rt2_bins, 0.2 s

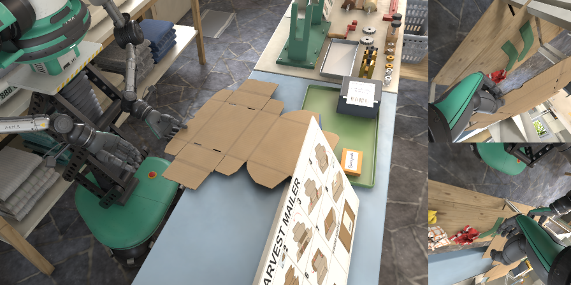R 384 -262 56, 90 -8 -43, -32 57 -76, 40, tips 15 19 124, 21 74 125, 4 74 125, -13 75 122, -27 77 109. L 427 -5 -18, 97 -13 20, -20 1 98, 0, tips 14 -40 124, 18 -52 124, 4 -52 125, -12 -52 122, -29 -51 109. Base. Camera 881 -725 784, -30 62 -73, 93 35 -9

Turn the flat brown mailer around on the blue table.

0 134 127 128 141 145 108 149 128 128 128 128 128 128 128 128 128 128 128 128 128 128 128 136 115 132 126 131 140 255 128 128 128 128 128 128 128 128 128 128 128 128 129 128 128 128 128 128
